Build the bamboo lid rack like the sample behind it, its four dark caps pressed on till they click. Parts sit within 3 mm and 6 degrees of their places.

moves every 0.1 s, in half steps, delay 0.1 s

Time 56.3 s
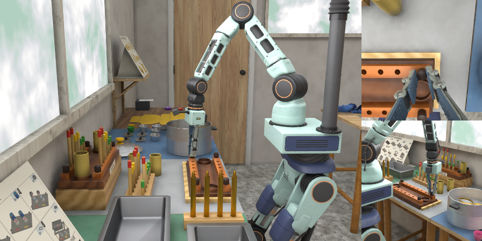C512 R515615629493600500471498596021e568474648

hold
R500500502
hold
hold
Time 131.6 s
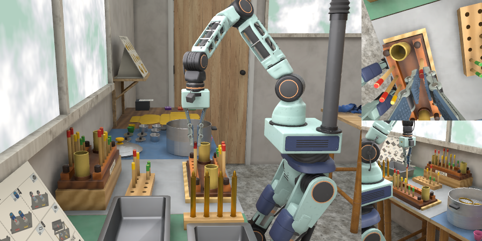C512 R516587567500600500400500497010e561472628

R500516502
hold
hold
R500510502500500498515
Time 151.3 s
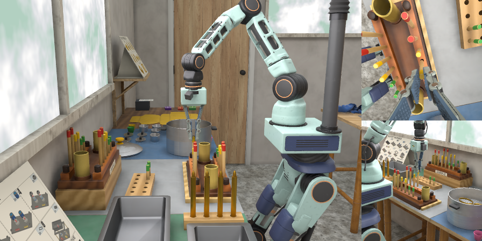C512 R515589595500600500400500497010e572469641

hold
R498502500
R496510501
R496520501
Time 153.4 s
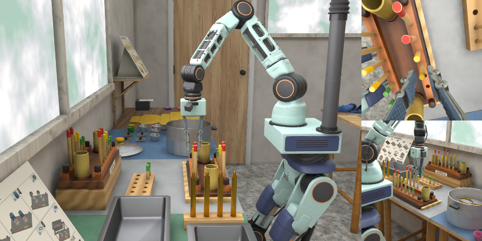C512 R515597595501600500400501496026e566472641

R439466477500500500503
R416496470500500500503
R410512469500500500503
R410518467e421558487
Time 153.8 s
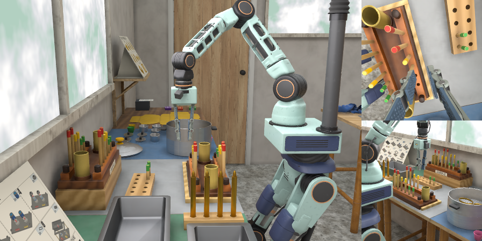C512 R504587591500600500400500497029e563474640

R408520466
R408520468
R412524469
R427544474
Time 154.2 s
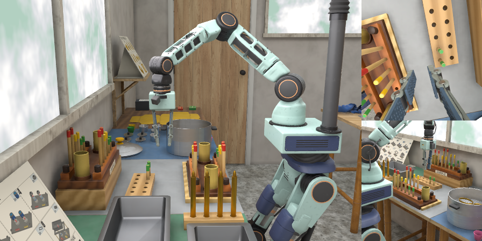C512 R484591584501600500400501497029e546487635

R448560481
R471544489
hold
hold
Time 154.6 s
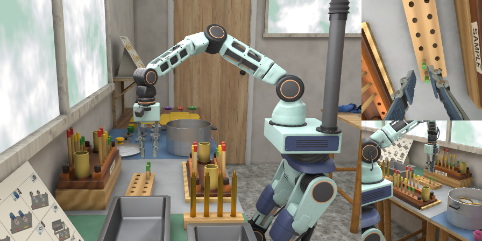C512 R472601580501600500400501497029e537498629

hold
R498522502
R496544499
R496552499
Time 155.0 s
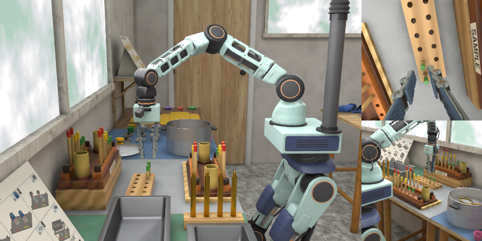C512 R472603580500600500400500497029e536498629

R496546499e486528502
R498528500
R498510500
hold
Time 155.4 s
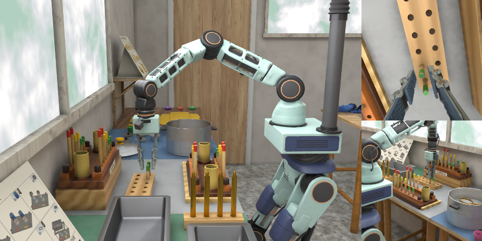C512 R471612580500600500400500497029e533504629

R500500500500500500471
hold
hold
hold
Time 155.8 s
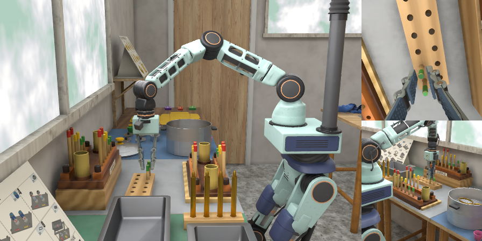C512 R471612580500600500400500497018e533504629

hold
hold
hold
hold
R500472500
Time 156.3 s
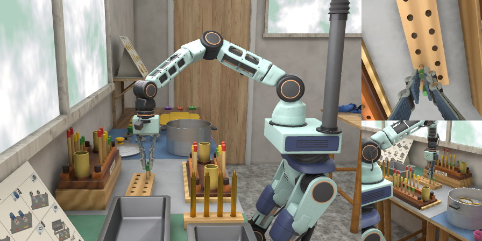C512 R471612580500600500400500497010e533504629

R502442500
R515422507
R532422518
R557440534
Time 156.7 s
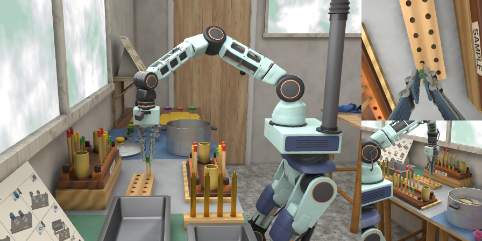C512 R472602580500600500400500497010e537498630

R577462546e561438547
R587472551e567440546
R589474552500502498500e575442539
R589474550
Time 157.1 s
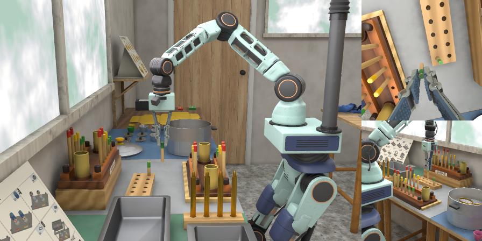C512 R488592589499600500400499497010e551483638

R587476549
R587486549
R581506546
R559544534
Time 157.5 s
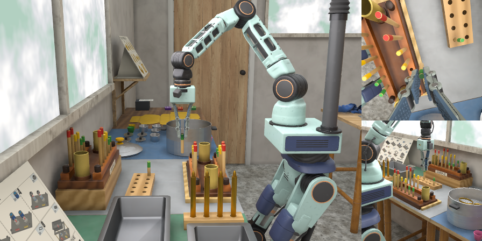C512 R507587600499600500400499497010e569471643

R533574520
R511556506e476518512
R504518501
hold
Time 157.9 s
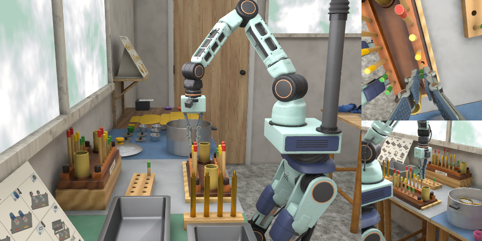C512 R515598605500600500400500497010e570472646

hold
R496510501
R495520503
R498528502
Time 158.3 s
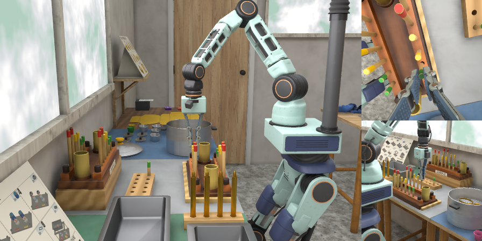C512 R515599605500600500400500497010e569472646

R498532500
R500536502
R500538500
R500528502
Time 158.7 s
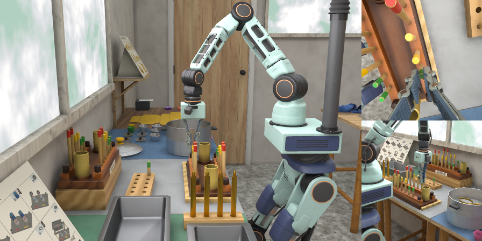C512 R515605606500600500400500497010e565475646

R500516500
hold
hold
R500510502500500500515
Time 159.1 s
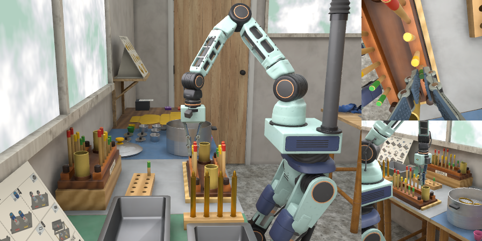C512 R515607606500600500400500497010e563476646

hold
hold
hold
R502498498
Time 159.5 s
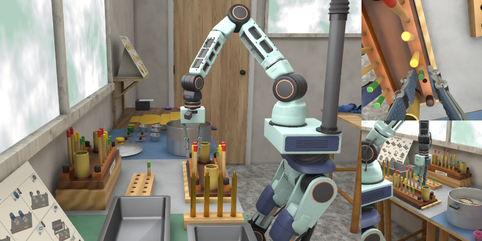C512 R515609606500600500400500497026e563477646

hold
hold
hold
R500458500
R496418499
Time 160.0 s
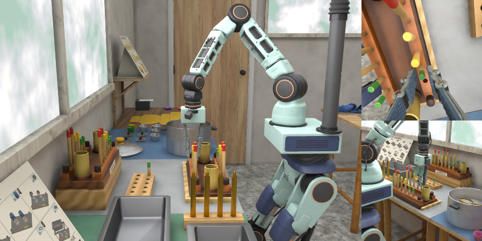C512 R515608606500600500400500497026e563476646

R477416492
R450438481500500500503e498500502
R425470473500500500503
R410494467
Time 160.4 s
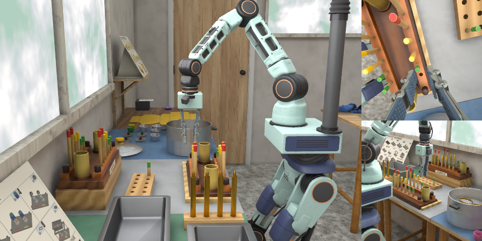C512 R508592603499600500400499497028e566474645

R407506464
R405508464
R404508466
R408512466500498502500
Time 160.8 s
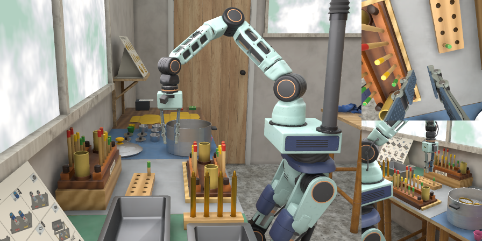C512 R490592596500600500400500498029e554482642

R422534471
R443554480500500502500
R469540489
R490514496
